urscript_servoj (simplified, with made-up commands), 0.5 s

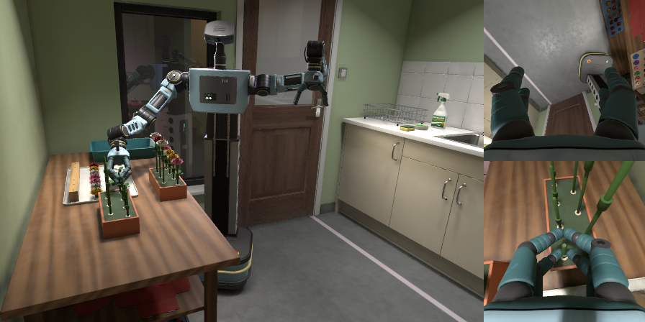R joints 37 28 -19 61 56 -46 61, 703 -299 123, 71 29 -64, 38 -93 0, 0, tips 19 -8 131, 19 6 131, -19 10 132, -19 -10 132. L joints 126 79 -99 94 -81 116 -73, 406 450 417, 0 0 -100, 0 -100 0, 112, tips 19 66 131, 19 -66 131, -19 -66 131, -19 66 131. Torso joints 751. Base. Camera 1879 254 578, -96 -6 -29, -8 100 3
right: servoj([0.6458, 0.4861, -0.3400, 1.0561, 0.9706, -0.8060, 1.0577])
right: rq_move(255)
right: set_thumb([0.019, -0.008, 0.131])
right: set_index([0.019, 0.006, 0.131])
right: set_middle([-0.019, 0.010, 0.132])
right: set_ring([-0.019, -0.010, 0.132])
left: servoj([2.2049, 1.3865, -1.7285, 1.6491, -1.4117, 2.0247, -1.2808])
left: rq_move(0)
left: set_thumb([0.019, 0.066, 0.131])
left: set_index([0.019, -0.066, 0.131])
left: set_middle([-0.019, -0.066, 0.131])
left: set_ring([-0.019, 0.066, 0.131])
set_torso([0.751])
set_base([0.000, 0.000, 0.0000])

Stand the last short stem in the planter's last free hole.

right: rq_move(205)
right: set_thumb([0.019, -0.019, 0.131])
right: set_index([0.019, 0.019, 0.131])
right: set_middle([-0.019, 0.019, 0.131])
right: set_ring([-0.019, -0.019, 0.131])
set_base([0.000, 0.000, -0.0001])
